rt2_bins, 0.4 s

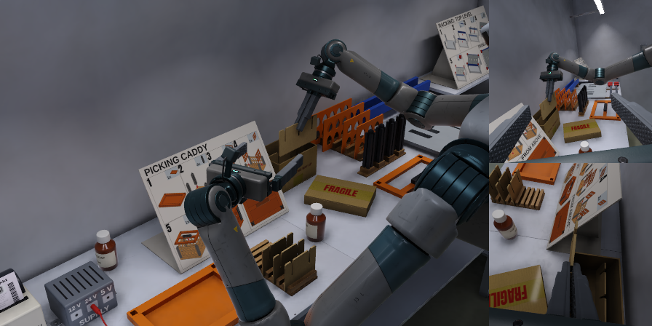R 710 -131 223, 4 62 -78, 100 -6 0, 3. L 461 305 391, 23 -97 -7, -97 -23 1, 128. Base. Camera -241 1135 985, 60 -63 -49, -74 -67 -3

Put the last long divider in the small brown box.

0 138 126 115 128 128 128 255 128 128 128 128 128 128 0 128 128 128
